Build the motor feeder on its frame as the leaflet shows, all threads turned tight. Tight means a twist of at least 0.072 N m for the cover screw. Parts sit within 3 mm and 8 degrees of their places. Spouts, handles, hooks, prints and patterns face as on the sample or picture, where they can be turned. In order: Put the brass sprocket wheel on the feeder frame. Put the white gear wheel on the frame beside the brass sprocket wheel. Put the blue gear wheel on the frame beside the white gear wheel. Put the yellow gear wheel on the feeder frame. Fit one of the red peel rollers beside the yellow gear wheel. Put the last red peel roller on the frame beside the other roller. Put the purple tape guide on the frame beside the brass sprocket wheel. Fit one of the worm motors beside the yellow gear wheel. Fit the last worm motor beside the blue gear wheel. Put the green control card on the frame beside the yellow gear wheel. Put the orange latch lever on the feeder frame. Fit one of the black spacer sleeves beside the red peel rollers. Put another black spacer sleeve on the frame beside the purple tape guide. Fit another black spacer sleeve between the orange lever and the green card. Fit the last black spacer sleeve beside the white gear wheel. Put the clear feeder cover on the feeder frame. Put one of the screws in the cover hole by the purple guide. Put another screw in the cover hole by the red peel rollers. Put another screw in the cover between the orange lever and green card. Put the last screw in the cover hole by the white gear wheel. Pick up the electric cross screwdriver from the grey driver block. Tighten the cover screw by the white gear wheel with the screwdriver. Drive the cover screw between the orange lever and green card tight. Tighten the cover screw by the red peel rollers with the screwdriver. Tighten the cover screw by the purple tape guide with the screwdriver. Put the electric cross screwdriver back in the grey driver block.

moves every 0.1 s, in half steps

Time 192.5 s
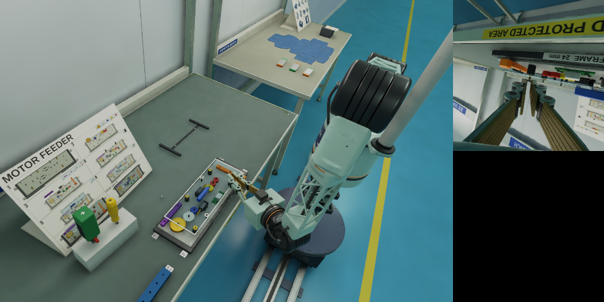C543 R538709432453526585414509450008e585569372

R500504500
hold
hold
hold
R500502500
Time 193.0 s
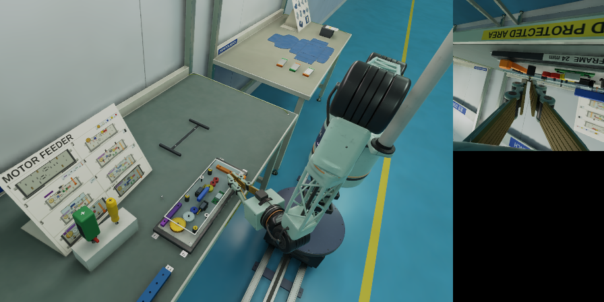C543 R538709432453526585414509450008e585570372

R500504500502500499507
hold
R500502500500500500500
hold
